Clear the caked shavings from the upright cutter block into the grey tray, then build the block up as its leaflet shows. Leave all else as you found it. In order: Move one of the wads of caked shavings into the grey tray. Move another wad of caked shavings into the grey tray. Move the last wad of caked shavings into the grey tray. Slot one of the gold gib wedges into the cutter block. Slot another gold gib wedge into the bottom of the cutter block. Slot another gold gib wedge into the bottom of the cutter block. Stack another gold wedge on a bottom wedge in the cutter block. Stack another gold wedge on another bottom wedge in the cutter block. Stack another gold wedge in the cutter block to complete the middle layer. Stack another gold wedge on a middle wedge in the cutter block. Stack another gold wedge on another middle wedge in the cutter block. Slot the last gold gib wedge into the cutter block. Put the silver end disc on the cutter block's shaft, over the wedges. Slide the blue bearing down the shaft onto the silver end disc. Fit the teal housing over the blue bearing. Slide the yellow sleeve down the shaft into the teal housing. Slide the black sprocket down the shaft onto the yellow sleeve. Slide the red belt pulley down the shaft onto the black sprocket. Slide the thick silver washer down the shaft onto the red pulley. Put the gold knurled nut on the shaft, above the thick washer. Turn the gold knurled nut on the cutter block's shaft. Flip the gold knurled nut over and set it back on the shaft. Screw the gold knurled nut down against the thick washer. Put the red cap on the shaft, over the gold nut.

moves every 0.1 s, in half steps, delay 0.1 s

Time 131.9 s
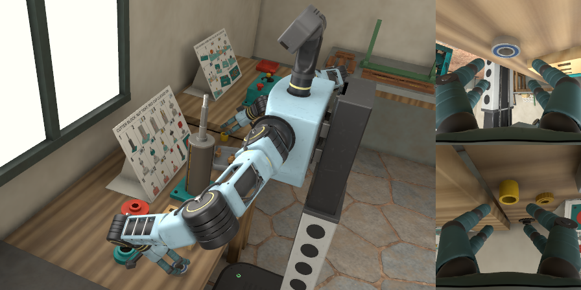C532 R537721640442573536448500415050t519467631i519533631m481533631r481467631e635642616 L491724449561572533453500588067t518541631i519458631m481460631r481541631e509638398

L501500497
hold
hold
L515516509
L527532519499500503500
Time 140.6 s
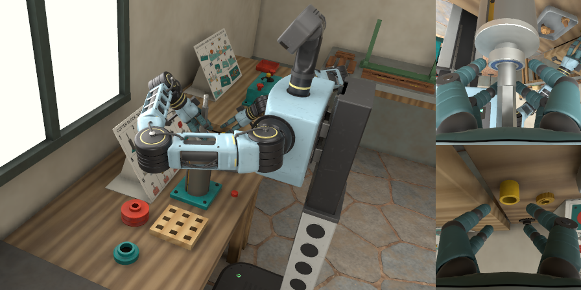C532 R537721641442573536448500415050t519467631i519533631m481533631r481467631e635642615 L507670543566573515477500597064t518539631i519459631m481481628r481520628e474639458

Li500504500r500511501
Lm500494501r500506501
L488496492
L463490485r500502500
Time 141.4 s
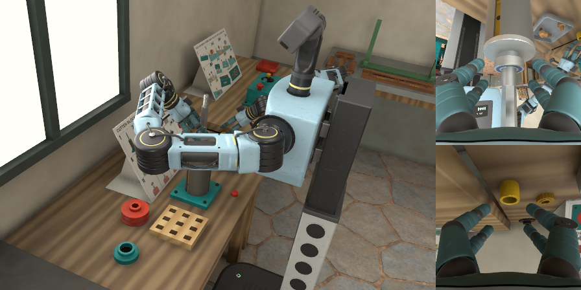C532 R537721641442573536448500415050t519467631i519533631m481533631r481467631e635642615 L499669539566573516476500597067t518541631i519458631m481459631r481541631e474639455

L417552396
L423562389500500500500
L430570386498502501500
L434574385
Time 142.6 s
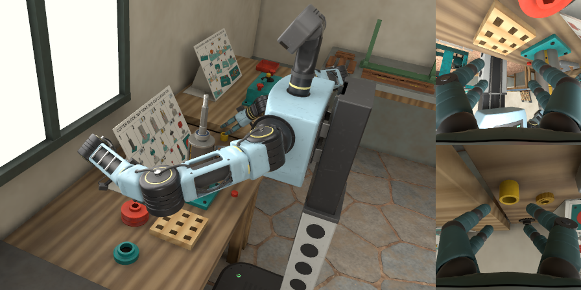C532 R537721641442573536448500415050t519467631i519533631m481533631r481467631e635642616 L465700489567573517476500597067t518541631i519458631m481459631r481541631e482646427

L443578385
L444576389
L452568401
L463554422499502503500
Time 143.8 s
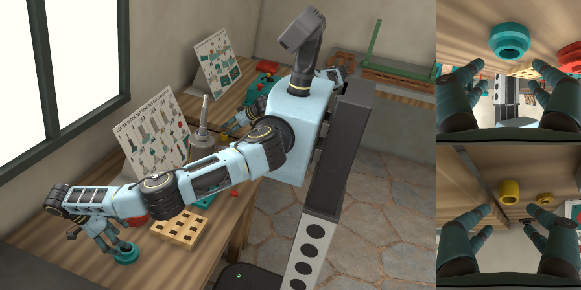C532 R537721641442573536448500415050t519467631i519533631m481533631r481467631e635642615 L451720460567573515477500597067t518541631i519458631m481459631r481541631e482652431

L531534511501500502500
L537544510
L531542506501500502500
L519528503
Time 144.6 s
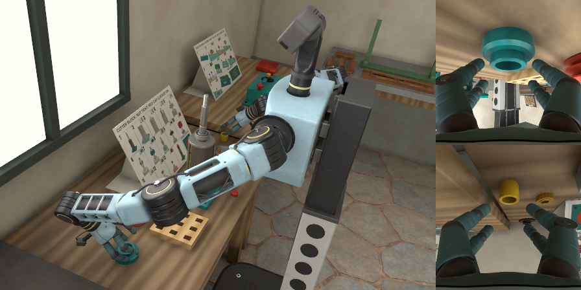C532 R537721641442573536448500415050t519467631i519533631m481533631r481467631e635642616 L456728462566573515477500597067t518541631i519458631m481459631r481541631e484655428

L502498499
Lt500493500i500506500m500506500r500494500
Lt500487500i500512500m500512500r500488500
Li500512500m500512500r500488500
Lt500488500i500512500m500512500r500488500
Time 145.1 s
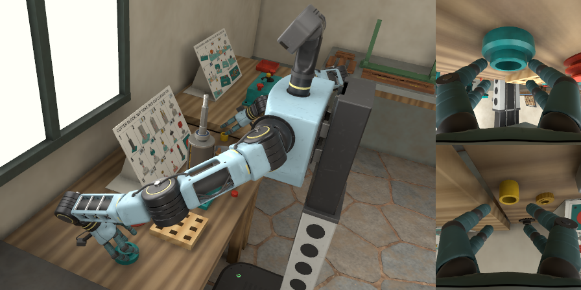C532 R537721641442573536448500415050t519467631i519533631m481533631r481467631e635642616 L456728462566573515477500597052t518533631i519465631m481465631r481534631e484655428

Lt500498500i500502500m500502500r500498500
Lt500490498i500516497m500513497r500487497
Lt500481495i500530491m500525491r500475491
Lt500476492i500537486m500531487r500469487
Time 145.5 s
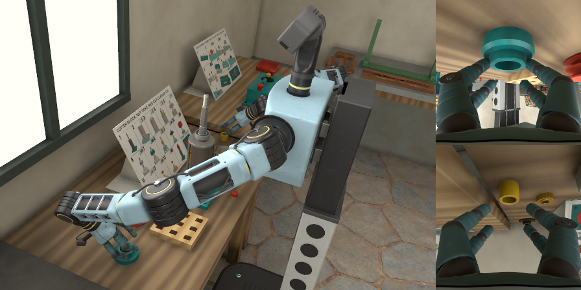C532 R537721641442573536448500415050t519467631i519533631m481533631r481467631e635642616 L456728462566573515477500597047t518531631i519468631m481476630r481524630e484655428

Lr500477489
L502500499t500472491i500540484m500515493r500485493
L502496499m500511495r500489495
L503480503
L508458508
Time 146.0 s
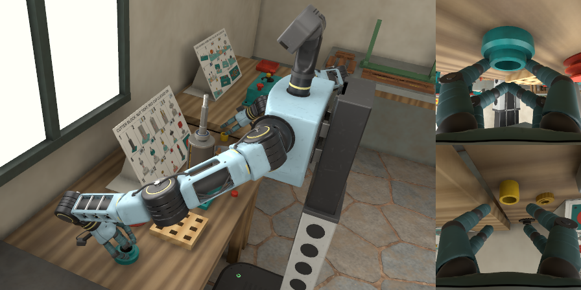C532 R537721641442573536448500415050t519467631i519533631m481533631r481467631e635642616 L456728462566573515477500597045t518529631i519468631m481494624r481505624e484655428

L516430523
L525412539
L534396555
L541386565
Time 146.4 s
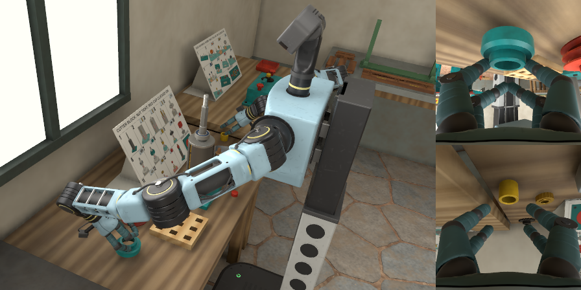C532 R537721640442573536448500415050t519467631i519533631m481533631r481467631e635642615 L458720465566573515477500597045t518529631i519468631m481494624r481505624e485651424

L544382568
L545380570e499462487
L545380570
L546380572
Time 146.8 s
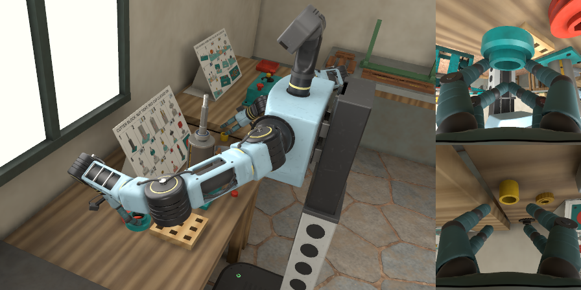C532 R537721641442573536448500415050t519467631i519533631m481533631r481467631e635642615 L464702475566574515477500597045t518529631i519468631m481494624r481505624e486645420

L547380571
L546380572
L546380572
L546380572
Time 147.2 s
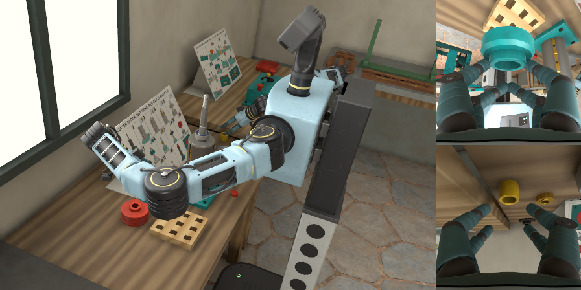C532 R537721641442573536448500415050t519467631i519533631m481533631r481467631e635642616 L471684487566574515477500597045t518529631i519468631m481494624r481505624e485640420

L547382571
L548382573
L548382573e475462543
L547384571502498499500
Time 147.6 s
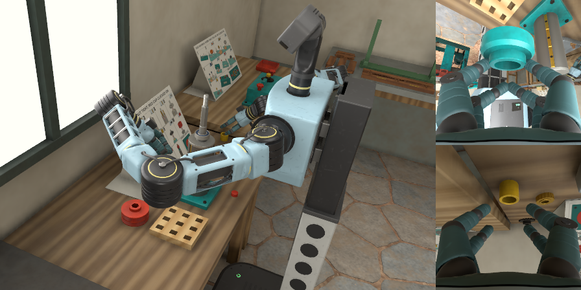C532 R537721641442573536448500415050t519467631i519533631m481533631r481467631e635642616 L478665498566574515478500597045t518529631i519468631m481494624r481505624e481636425

L547384571
L548386573
L549386575
L552390576
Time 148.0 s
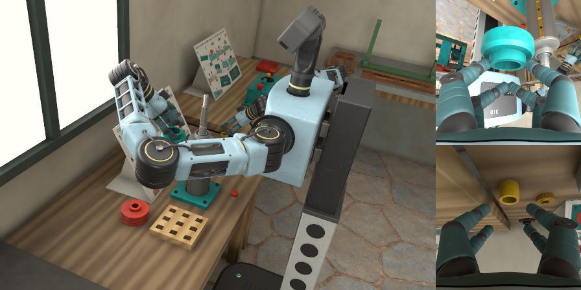C532 R537721641442573536448500415050t519467631i519533631m481533631r481467631e635642615 L485647510566574516477500597045t518529631i519468631m481494624r481505624e478630434

L555394579
L559400584
L564412590
L568428595e503448594
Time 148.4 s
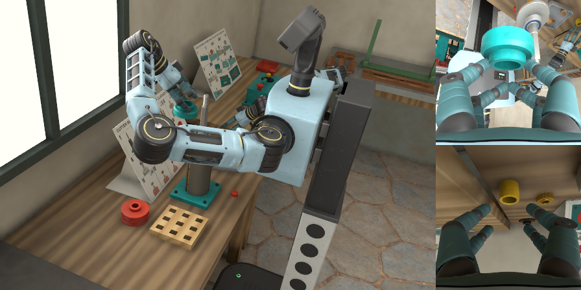C532 R537721641442573536448500415050t519467631i519533631m481533631r481467631e635642615 L493631523566573516477500597045t518529631i519468631m481494624r481505624e475622447

L566450589501500497500e507460584
L559472579e508472570
L543496556
L527514532
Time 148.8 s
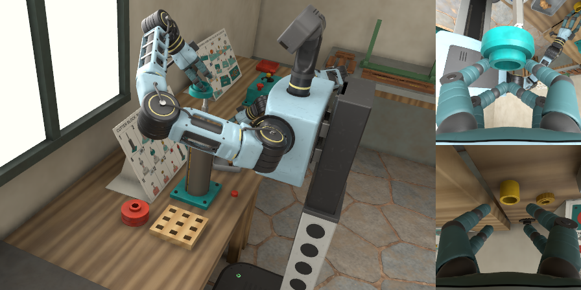C532 R537721641442573536448500415050t519467631i519533631m481533631r481467631e635642615 L504621538567573515477501597045t518529631i519468631m481494624r481505624e475615461

L513518514
hold
hold
hold
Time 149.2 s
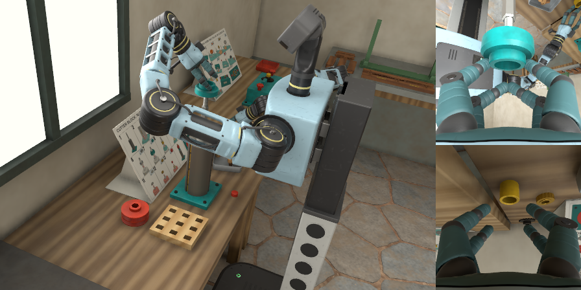C532 R537721641442573536448500415050t519467631i519533631m481533631r481467631e635642615 L507623542567573515477500597045t518529631i519468631m481494624r481505624e476615464

hold
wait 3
L502496495
hold
hold
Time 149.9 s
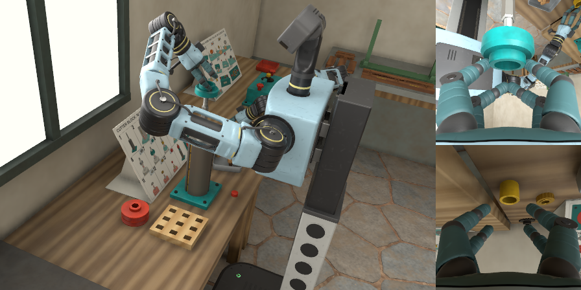C532 R537721641442573536448500415050t519467631i519533631m481533631r481467631e635642615 L507624542567573516477500597045t518529631i519468631m481494624r481505624e475616464

hold
L501516497
L502536499499500503500
L502558499
L501568497
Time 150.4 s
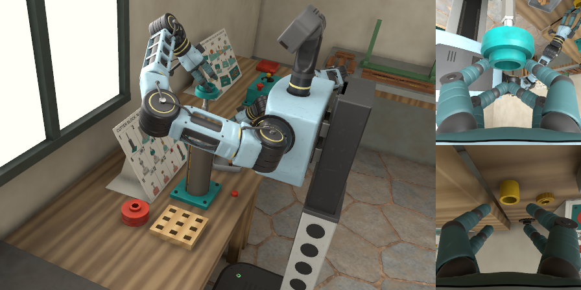C532 R537721641442573536448500415050t519467631i519533631m481533631r481467631e635642615 L507626542567573516477500597045t518529631i519468631m481494624r481505624e475617464

L501572497
L500572496
L500576496
L500582496
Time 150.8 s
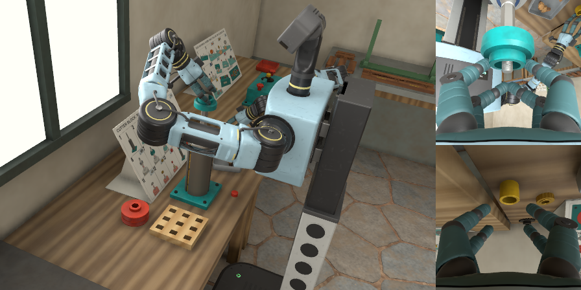C532 R537721641442573536448500415050t519467631i519533631m481533631r481467631e635642615 L507637543566573515477500597045t518529631i519468631m481494624r481505624e474622462

L501588497
L501588497
L500582496
L502570495
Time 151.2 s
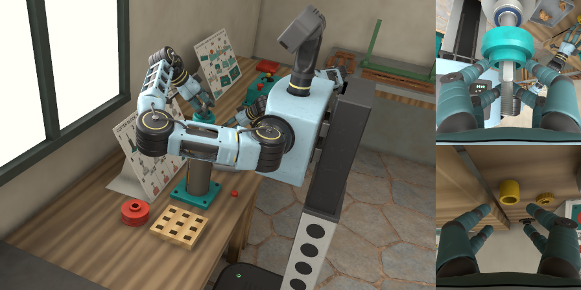C532 R537721641442573536448500415050t519467631i519533631m481533631r481467631e635642615 L507651543566573515477500597045t518529631i519468631m481494624r481505624e473629459

L502554495
L501540497
L501530497
L501524497e500504500
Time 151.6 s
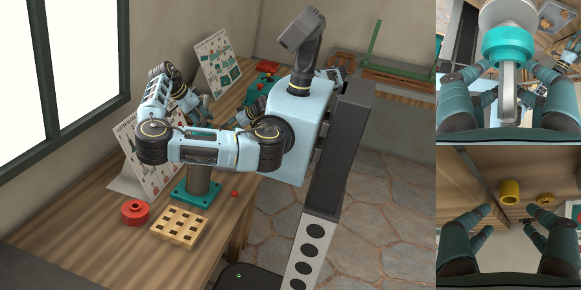C532 R537721641442573536448500415050t519467631i519533631m481533631r481467631e635642615 L507662542566573515477500597045t518529631i519468631m481494624r481505624e473634458

L501516497
hold
hold
hold
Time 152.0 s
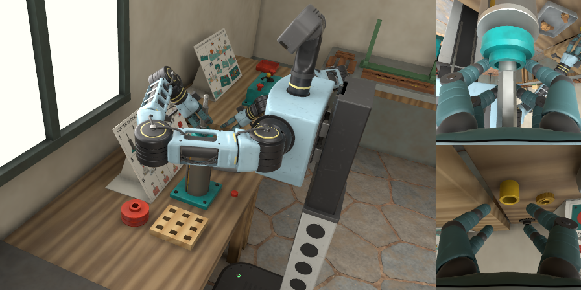C532 R537721641442573536448500415050t519467631i519533631m481533631r481467631e635642615 L507665543566573515477500597045t518529631i519468631m481494624r481505624e473634458

L501500497t500480495i500532490m500508496r500492496
Lt500493499i500511498m500503499r500497499
Lt500501500i500499500m500499500r500501500
Lt500503500i500497500m500497500r500503500
Lt500505500i500495500m500495500r500505500
Lt500515500i500486500m500474505r500526505
Lm500472506r500529506
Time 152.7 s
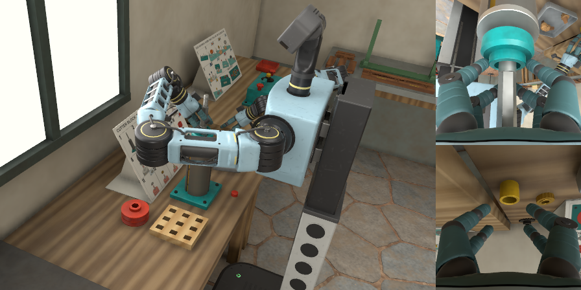C532 R537721641442573536448500415050t519467631i519533631m481533631r481467631e635642615 L507665543566573515477500597051t518532631i519465631m481491625r481508625e473634458

Lt500506500i500494500m500474505r500526505
Lt500499500i500502499m500484502r500516502
hold
R501498497500504500500 L498498494m500495500r500505500
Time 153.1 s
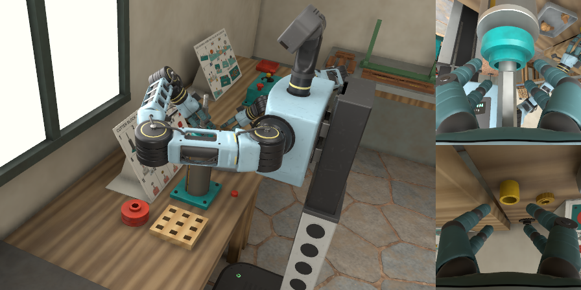C532 R537721641442573536448500415050t519467631i519533631m481533631r481467631e635642615 L507665543566573515477500597071t518543631i519455631m481464631r481536631e473634458

R498498494500524500500e483512511 L476494490i500502500
R494500492500548500500e450500541 L452490483501502502500
R487498490499578498500e386476585 L424500474499502509500
R484496494502600499500 L407516465497504519500
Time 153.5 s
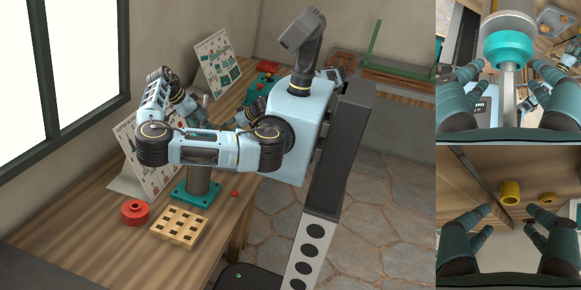C532 R537721641444573539442500418050t519467631i519533631m481533631r481467631e633643617 L506665542566573515477500597067t518542631i519458631m481460631r481540631e473634457

R480494493504614500500e278456602 L398540454495506528500
R480492493506620500500e272478572 L399560445493508535500
R479492487504618500500e296510536 L406576436495512539500
R479496481502614499500e332528513 L414586430493514540500
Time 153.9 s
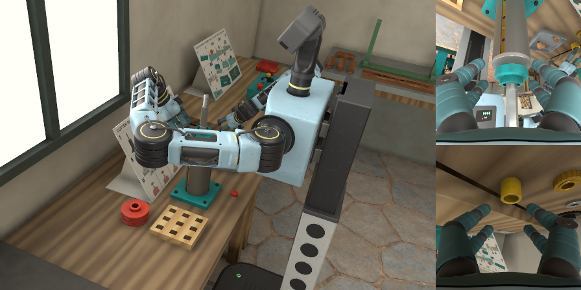C532 R535721641477574564406500466050t519467631i519533631m481533631r481467631e605636633 L489670536557581512480500598066t518542631i519459631m481459631r481541631e473633454

R484498478500594500500e373532497 L424596428493516540500
R489500483499572498500e411520494 L429602426493514540500
R493498488499546498500e446510495 L434604426495514539500
L436606425495514539500
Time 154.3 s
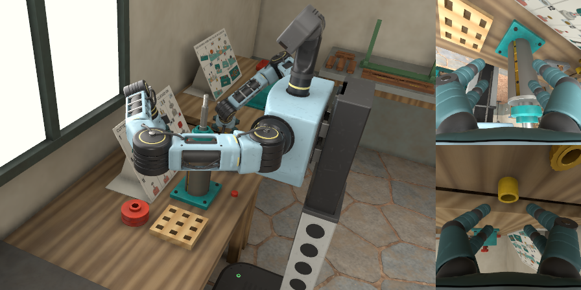C532 R533721639513573567402500519050t519467631i519533631m481533631r481467631e583640634 L475684525540591506487499599066t518542631i519459631m481459631r481541631e474634448

L438606424497516540500
R501500497 L438606426497516540500
L439604428497516538500
L442598434498514536500
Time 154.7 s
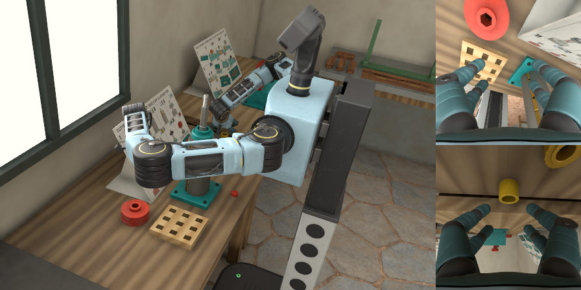C532 R533721639521573565405500530050t519467631i519533631m481533631r481467631e579641634 L464701513521598502495499600066t518541631i519459631m481459631r481541631e476638440

L451582445500512530500
L463562459499510524500
L478538474501506517500
hold
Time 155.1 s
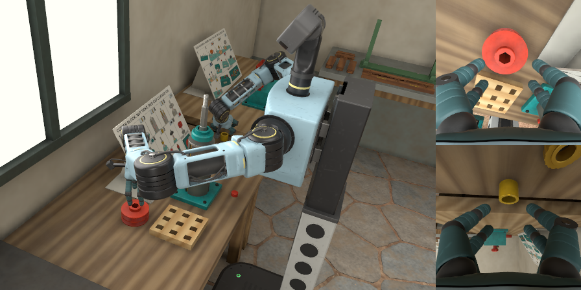C532 R532721639521573565404501530050t519467631i519533631m481533631r481467631e579641634 L455715504505600500502500600066t518541631i519459631m481459631r481541631e478641434

hold
hold
hold
hold
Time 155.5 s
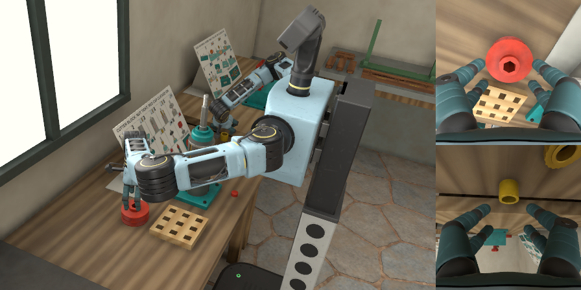C532 R533721639521573565404501530050t519467631i519533631m481533631r481467631e579641634 L454718503500600500503500600066t518541631i519459631m481459631r481541631e479642433

hold
hold
L503500501
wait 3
R506514515 L502498499
R511530530499498503500
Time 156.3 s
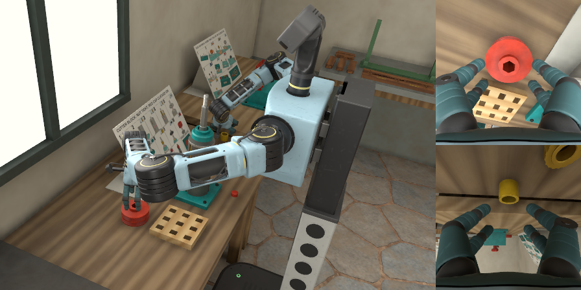C532 R533721639521573565404501530050t519467631i519533631m481533631r481467631e579641634 L454718503500600500503500600066t518541631i519459631m481459631r481541631e478642433

R513542536
R511540530
R507528517
R503514507
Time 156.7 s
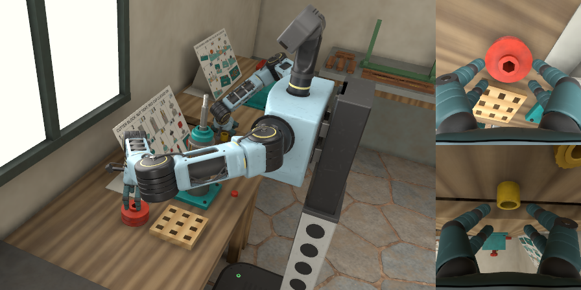C532 R534726643520573565404500529050t519467631i519533631m481533631r481467631e580642634 L454718503500600500503500600066t518541631i519459631m481459631r481541631e478642433

hold
hold
hold
Rt500506500i500494500m500494500r500506500
Rt500512500i500488500m500488500r500512500
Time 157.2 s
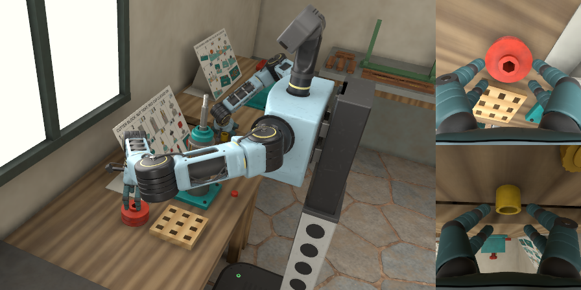C532 R534728645519573565404500529050t519467631i519533631m481533631r481467631e580643634 L454718503500600500503500600066t518541631i519459631m481459631r481541631e478642433

Rt500512500i500488500m500488500
Rt500513500i500487500m500488500r500512500
Rt500504499i500494498m500495499r500504499
Rt500512495i500480493m500484494r500515494
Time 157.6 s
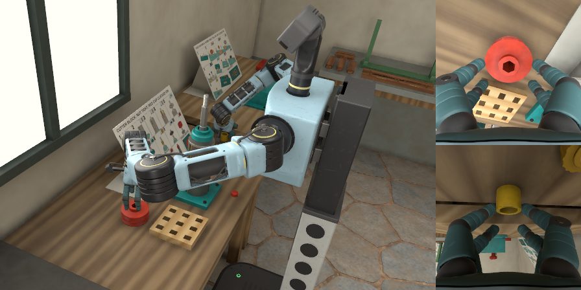C532 R534728645519573565404500529032t519477632i519525632m481521631r481478631e580643634 L454718503500600500503500600066t518541631i519459631m481459631r481541631e478642433

Rt500520490i500467484m500475487r500525487
Rt500523489i500464482m500473485r500527485
Rt500525489i500462481m500480488r500521489
Rt500524490m500485492r500515492
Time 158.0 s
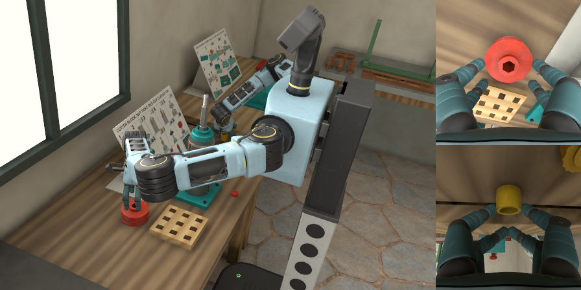C532 R534728645519573565404500529029t519478630i519524631m481505625r481494624e580643634 L454718503500600500503500600066t518541631i519459631m481459631r481541631e478642433

R501494497
R498478494500496500500r500515492
R493456490500488500500
R479434476496468502500
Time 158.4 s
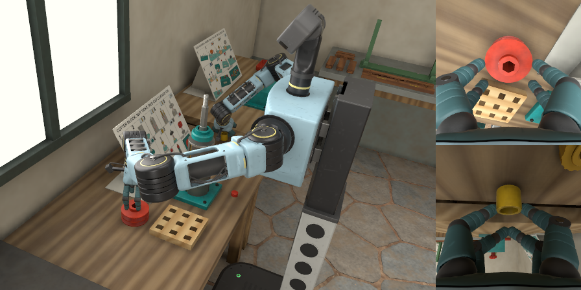C532 R534727644519574565404500528029t519479630i519524631m481505625r481495625e581642634 L454718503500600500503500600066t518541631i519459631m481459631r481541631e478642433

R464418461494446502500
R450406447492426501500
R440398441490414502500
R437392438489408500500
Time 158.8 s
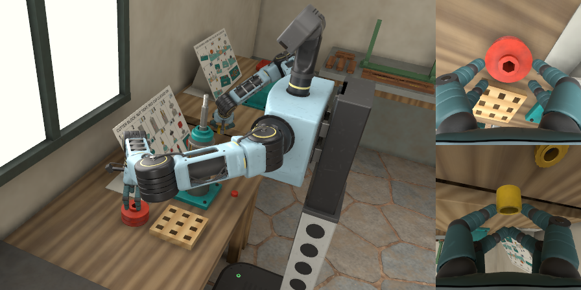C532 R528714638499576565400499499029t519479630i519524631m481505625r481495625e587638635 L454718503500600500503500600066t518541631i519459631m481459631r481541631e478642433

R436390436488406498500
R438390435488404498500
R439390432490404498500
R444390428490402498500
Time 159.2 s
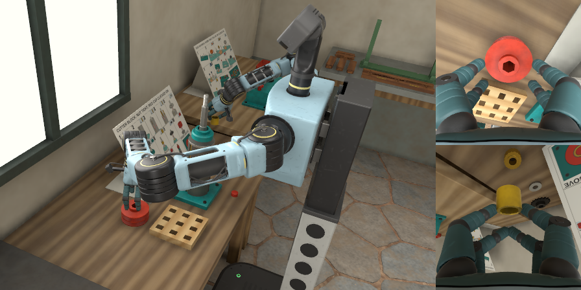C532 R517697628469580551413498450029t519479630i519524631m481505625r481495625e598634634 L454718503500600500503500600066t518541631i519459631m481459631r481541631e478642433

R448390422492402497500
R456390417495404498500
R463390412497406499500
R470392408499408503500
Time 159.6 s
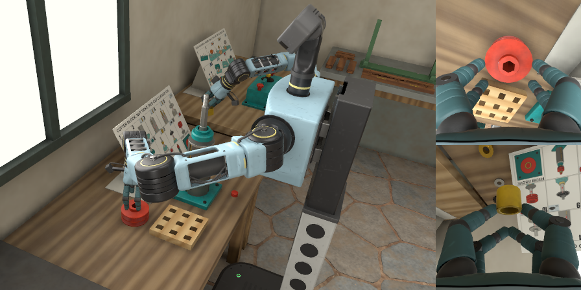C532 R508680615451583526450498414029t519479630i519524631m481505625r481495625e605632633 L454718503500600500503500600066t518541631i519459631m481459631r481541631e478642433

R477394405499408503500
R483394403500410504500
R486396400499412507500
R491396397499414507500e467468503
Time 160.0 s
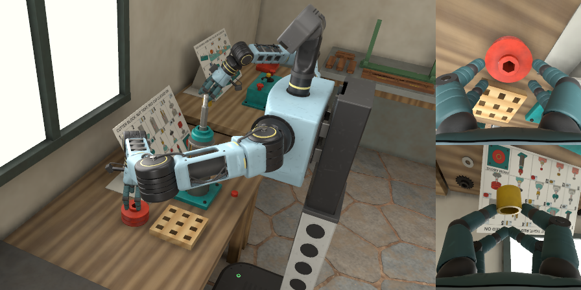C532 R504664600444583500497498400029t519479630i519524631m481505625r481495625e604629633 L454718503500600500503500600066t518541631i519459631m481459631r481541631e478642433

R493398396499416507500e459464506
R497398395497416508500e449454502
R499398394497416508500e440454502
R500400392495416509500
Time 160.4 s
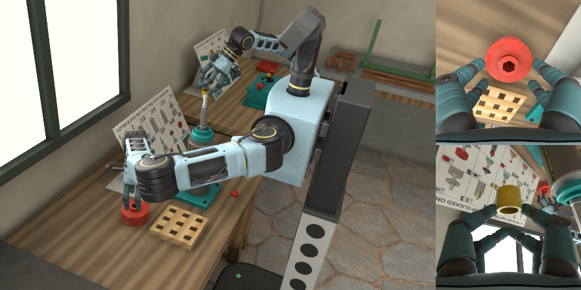C532 R503648584447581474541498409029t519479630i519524631m481505625r481495625e598624634 L454718503500600500503500600066t518541631i519459631m481459631r481541631e478642433

R502402391494416507500
R502406386492416508500
R502412382492414506500
R502420377490412507500e390458475
